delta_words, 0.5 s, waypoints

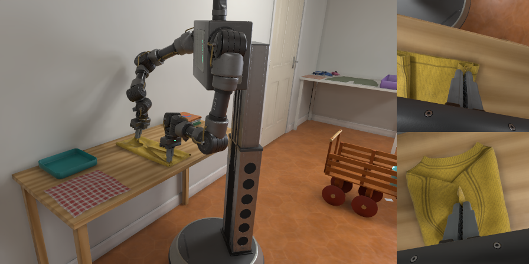R -337 636 1567, -24 95 20, 62 -1 78, 3. L -130 660 1318, -8 99 -10, -62 -13 -77, 3. Base. Camera 692, 1 36 93, 100 -3 0

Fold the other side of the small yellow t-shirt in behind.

R right 5 down 14 away 7 tipaway 1 tipleft 1 close 3 L right 3 down 1 away 3 tipaway 0 close 3 B500500500
